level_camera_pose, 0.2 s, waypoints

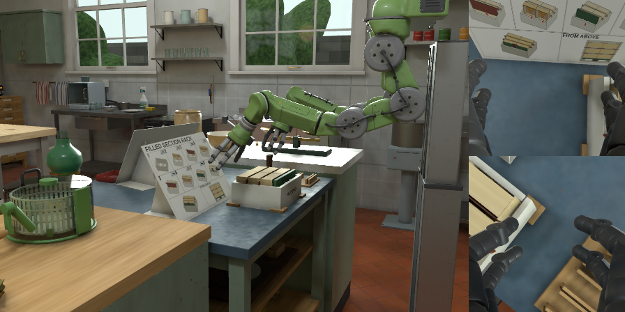R 156 340 1993, -44 89 -11, -24 0 97, 57, tips 18 -37 147, 18 36 147, -18 37 147, -18 -37 147. L -37 316 1612, -52 82 23, 41 0 91, 126, tips 18 71 147, 18 -71 146, -18 -74 146, -18 74 147. Base. Camera 520, 0 18 98, 100 0 0
R539585748456589489476500597057t500500500i500500500m500500500r500500500 L491579653448582523541500591126t500500500i500500500m500500500r500500500 B500500500

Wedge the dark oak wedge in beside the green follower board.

R539585760456590498495500600057t500501500r500499500 Lr500501500
